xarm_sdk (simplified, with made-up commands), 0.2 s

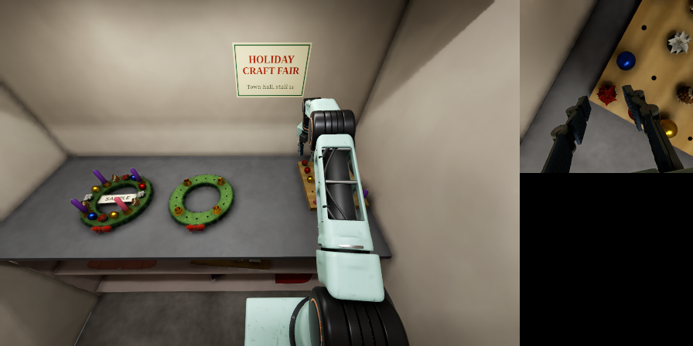R 738 -105 98, 13 -12 -98, -69 -72 0, 53. Base. Camera 0 135 726, 70 0 -72, -1 -100 0
arm.set_servo_cartesian([738.1, -105.4, 98.1, -179.9, -10.1, -43.6])
arm.set_gripper_position(325)
base.move(0.0, 0.0, 0.0)

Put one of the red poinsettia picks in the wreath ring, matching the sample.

arm.set_servo_cartesian([739.1, -105.4, 70.1, -179.8, -10.3, -43.5])
base.move(-0.1, -0.1, 0.0)
